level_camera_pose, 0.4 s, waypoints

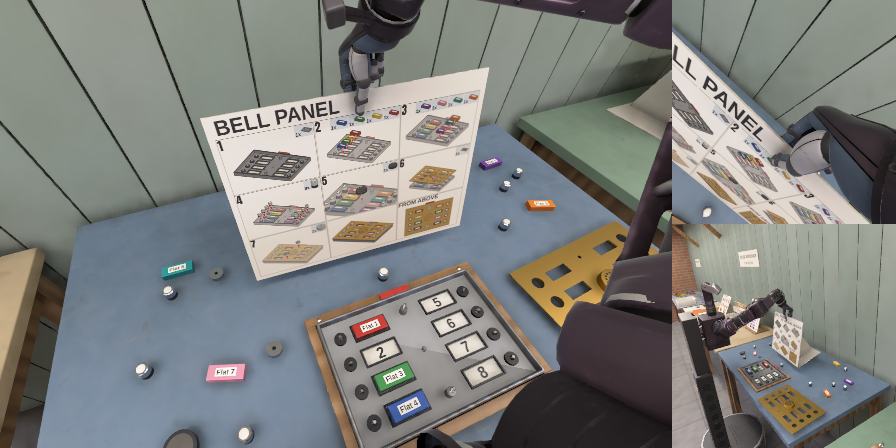R 31 231 422, 6 99 -13, -37 14 92, 0, tips 13 34 104, 19 45 105, 5 44 105, -9 36 47, -18 35 43. Base. Camera 563, 0 76 65, 100 0 0
R508558355506599487463514592000t500500500i500500500m500500500r500500500l500500500 B500500500

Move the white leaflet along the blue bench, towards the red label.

R502569353505599487463514592000t501522490i498489495m499492496
